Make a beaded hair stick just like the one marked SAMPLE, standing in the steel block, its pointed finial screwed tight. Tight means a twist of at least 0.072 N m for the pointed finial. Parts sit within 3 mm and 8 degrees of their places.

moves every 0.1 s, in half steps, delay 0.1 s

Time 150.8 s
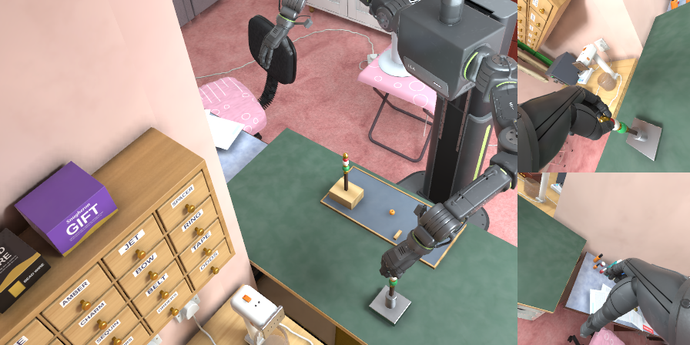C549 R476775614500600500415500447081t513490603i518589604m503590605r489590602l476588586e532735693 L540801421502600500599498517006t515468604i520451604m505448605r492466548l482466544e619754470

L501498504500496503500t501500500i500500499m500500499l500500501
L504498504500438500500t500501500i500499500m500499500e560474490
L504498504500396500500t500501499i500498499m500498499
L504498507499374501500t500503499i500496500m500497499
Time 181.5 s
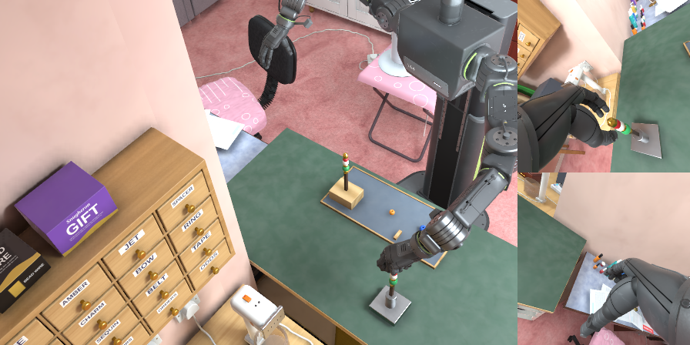C549 R476775614500600500415500447081t513490603i518589604m503590605r489590602l476588586e532735693 L540795421500600500600500491033t512484605i520438605m505438605r492466556l482468550e612755472

L550438571t500508500i500492500m500492500e619468489
L567460591t500508500e637480491
L569476597
L557488581
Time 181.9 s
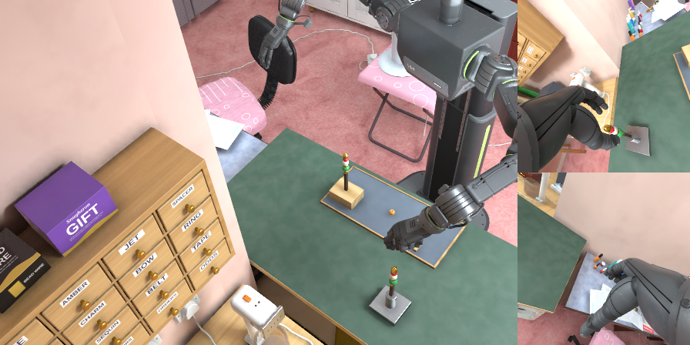C549 R476775614500600500415500447081t513490603i518589604m503590605r489590602l476588586e532735694 L548785431500600499600500491047t512491605i520430605m505431605r492466556l482468550e628749470

L542492562
L524496537
hold
hold
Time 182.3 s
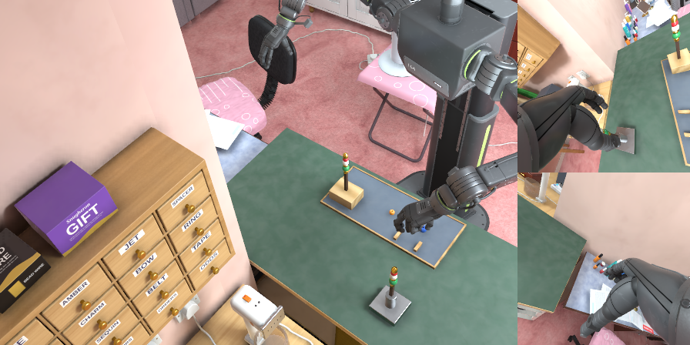C549 R476775614500600500415500447081t513490603i518589604m503590605r489590602l476588586e531735693 L555784441500600499600500491049t512492605i520430605m505430605r492466556l482468550e643750471

hold
hold
hold
hold
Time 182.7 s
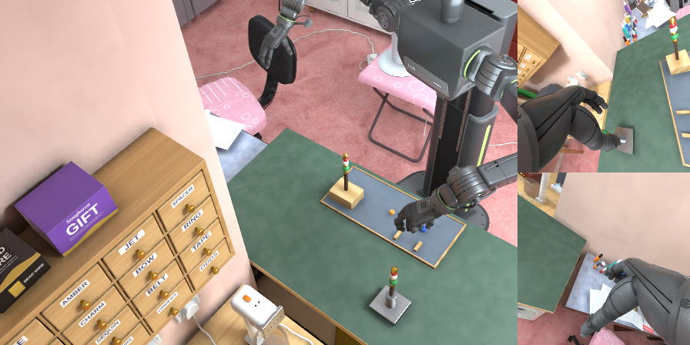C549 R476775614500600500415500447081t513490603i518589604m503590605r489590602l476588586e531735693 L555784441500600500600500491049t512492605i520430605m505430605r492466556l482468550e643750471

hold
hold
hold
hold
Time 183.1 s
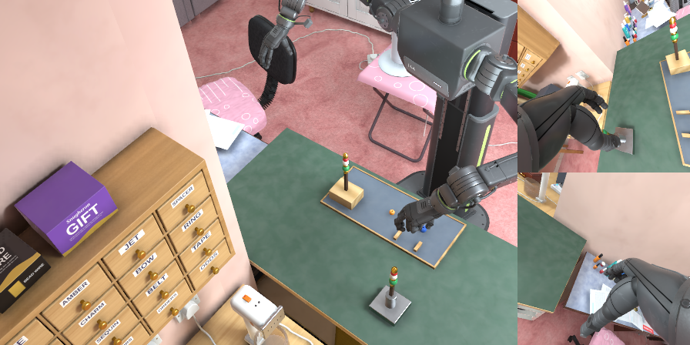C549 R476775614500600500415500447081t513490603i518589604m503590605r489590602l476588586e531735693 L555784441500600500600500491049t512492605i520430605m505430605r492466556l482468550e643750471

done
